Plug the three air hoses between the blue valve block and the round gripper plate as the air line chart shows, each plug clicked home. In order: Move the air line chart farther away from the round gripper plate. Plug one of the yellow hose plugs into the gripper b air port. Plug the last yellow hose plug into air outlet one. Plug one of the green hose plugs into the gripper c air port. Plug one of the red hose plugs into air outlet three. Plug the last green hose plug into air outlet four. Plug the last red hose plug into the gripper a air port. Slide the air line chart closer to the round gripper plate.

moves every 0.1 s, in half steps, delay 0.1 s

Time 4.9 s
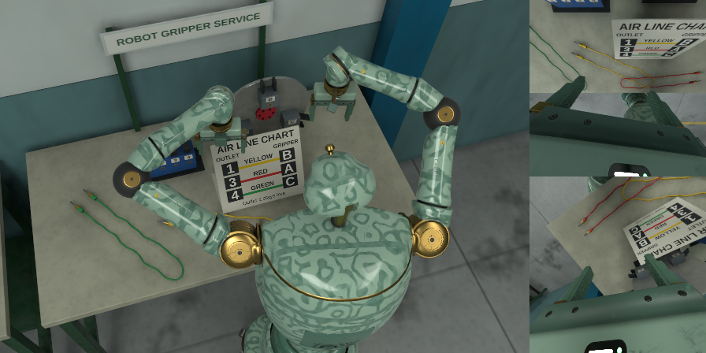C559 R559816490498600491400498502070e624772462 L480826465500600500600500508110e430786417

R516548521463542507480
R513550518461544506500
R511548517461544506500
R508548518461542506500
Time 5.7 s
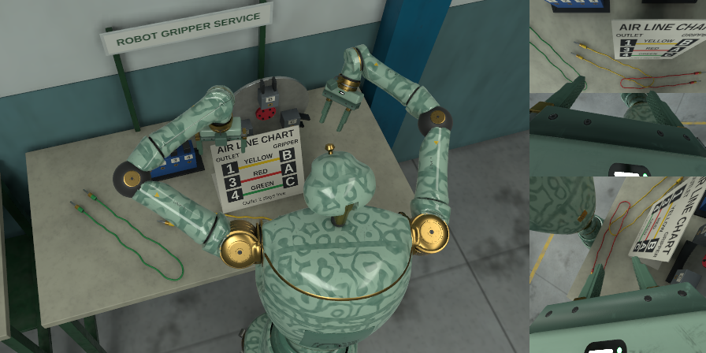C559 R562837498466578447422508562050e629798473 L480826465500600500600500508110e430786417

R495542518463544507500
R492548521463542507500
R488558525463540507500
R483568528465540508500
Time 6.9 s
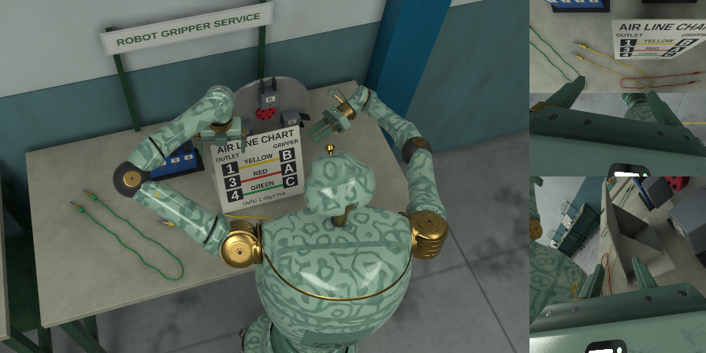C559 R551870511421536451474552581050e626834474 L480826465500600500600500508110e430786417

R501498498
hold
hold
hold
R480510486
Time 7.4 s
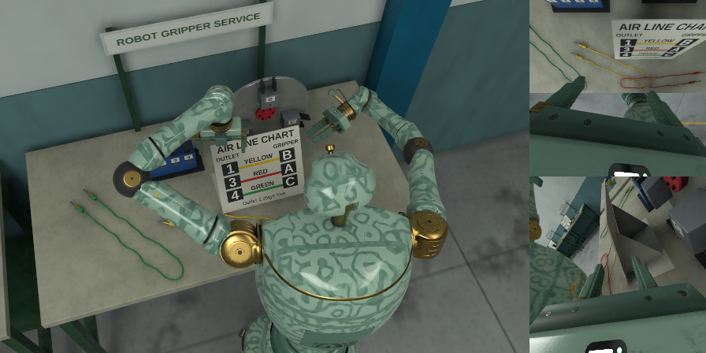C559 R551870511420536452474551582050e628834474 L480826465500600500600500508110e430786417

R459520473
R449524465502500501500
R449522465
R458518471
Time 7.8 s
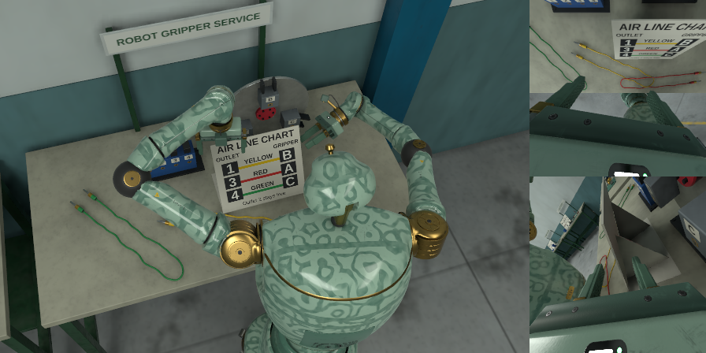C559 R542874505420537452474551582050e626838473 L480826465500600500600500508110e430786417

R467514479
R472512483e489502500
R476510484
R486506491
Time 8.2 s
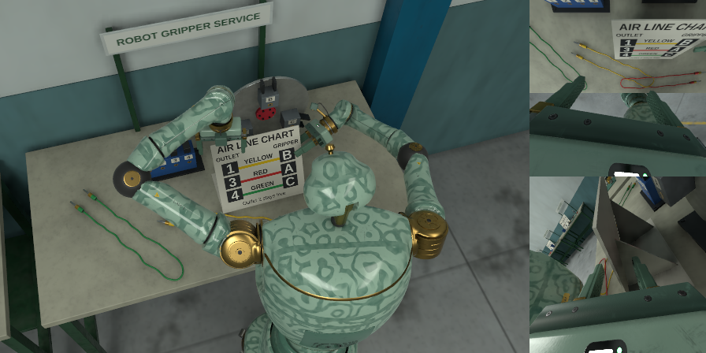C559 R535877501420537452474551582050e624839473 L480826465500600500600500508110e430786417

hold
hold
R501498498500500500460
R501498498500500500460
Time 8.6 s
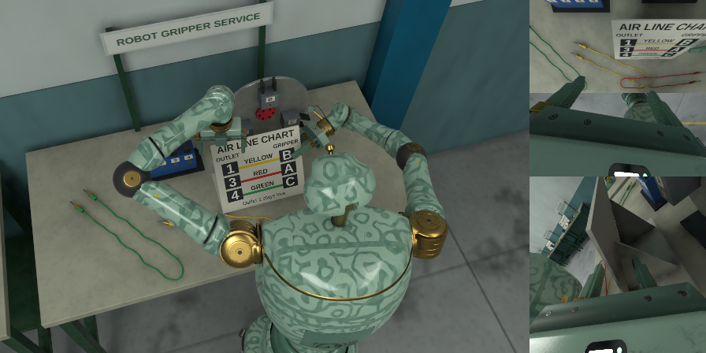C559 R534878500420537453474551582047e624839473 L480826465500600500600500508110e430786417

R500498500500500500468
R500500500
hold
hold
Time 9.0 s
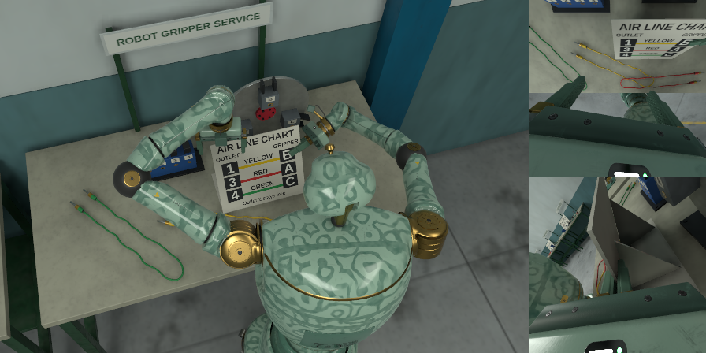C559 R534878500420537453474550583003e624839473 L480826465500600500600500508110e430786417

R501498498
R501490498
R501480498
R501474498
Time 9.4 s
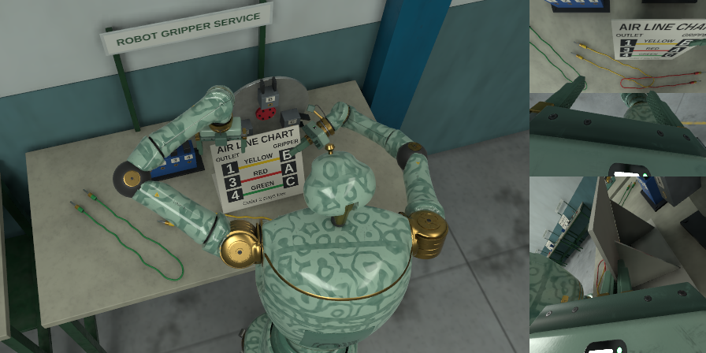C559 R534876500420537453475551582003e624838473 L480826465500600499600500508110e430786417

R501474498
R500482500
hold
hold
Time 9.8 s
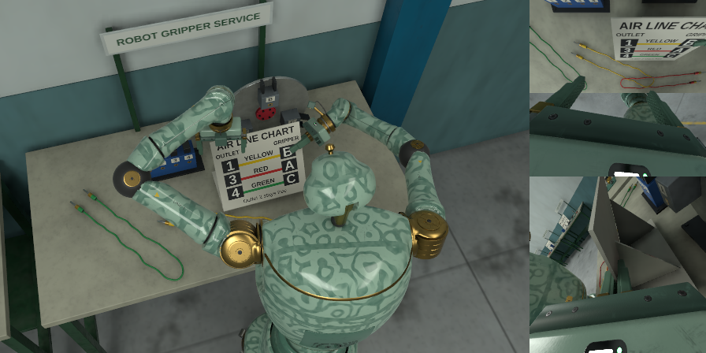C559 R534873500420537453475551582003e625837473 L480826465500600500600500508110e430786417

hold
R529498498500502504500
R558496499
R587494501499504502500
R602494503497506501500 L501502498500498500460
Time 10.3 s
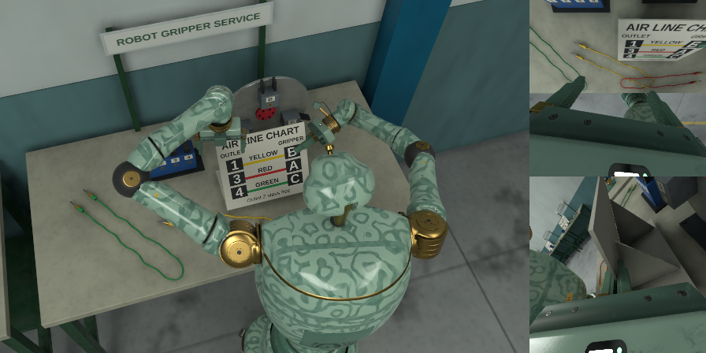C559 R542873500419537454475550583003e636836472 L480826465501600500600500508110e430786417

R610494504499508502500 L488524498504486501460
R612494504499506502500 L475550499507474503460
R611494506499506502500 L464574499510460502465
R610494510499508502500 L456590498512450502500
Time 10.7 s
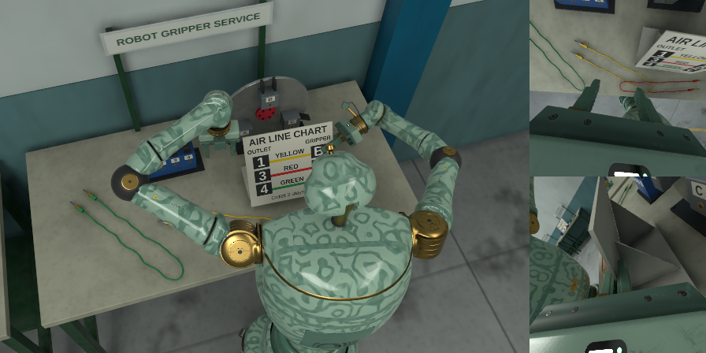C559 R566872501417537458480550584003e653835465 L477833465499600503598500522047e426792413

R610496514499514502500e565484465 L448602497513444505500
R611496519499520502500 L446606496514442508500
R608496525499524502500 L446606496514440509500
R607496528499528502500 L446606496514440509500
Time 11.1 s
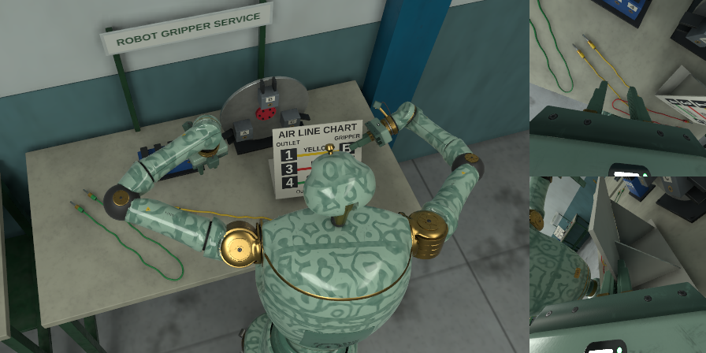C559 R590871505412536469490550586003e667832456 L465856465492599510580500560036e421805406

R606498532499530502500 L444606496513440511500
R604498536500532500500 L445606494510440512500
R593500538500532500500 L445606494508440514500
R579502541499532502500 L445606494508442514500e502530516
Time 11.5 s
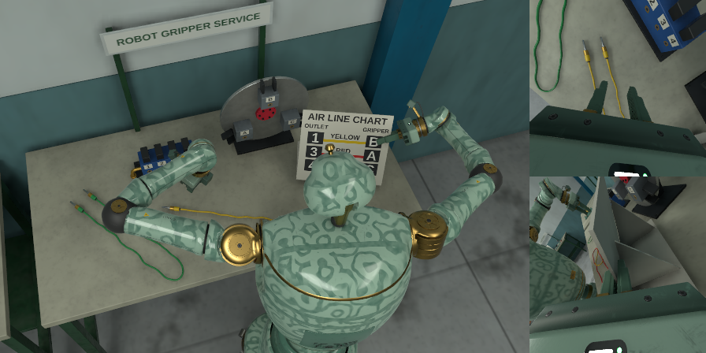C559 R613871512408537490511550586003e675832448 L453880464478597511545501589036e419813405

R550506543499536502500 L450600496506452513500e503532520
R525508542499538502500 L458590497503464510500e505524526
R509508533499532502500 L468570499502476505500e505522519
R500516522499524502500 L478548500503488503500e503520510
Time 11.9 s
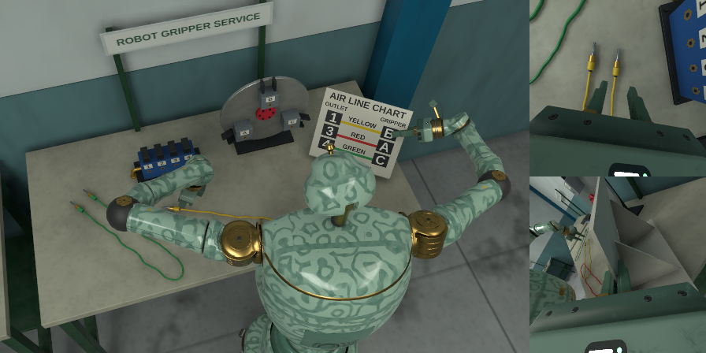C559 R623873521408536515533551580003e679832443 L443900463467594504513501599036e421819410

R498520512 L489524500e501512503
R498520506
R497512501500500500500 L500500500500500500500
R498504499502502501500
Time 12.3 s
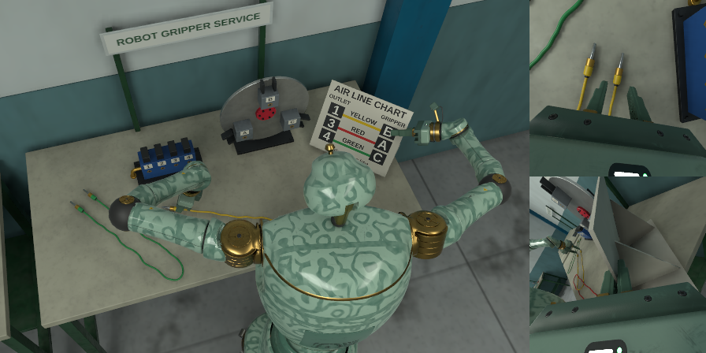C559 R623877524410536522539551577003e678834443 L441905463466594504510500599036e421820411

hold
hold
R498500499498500499540
R498500499500500500540
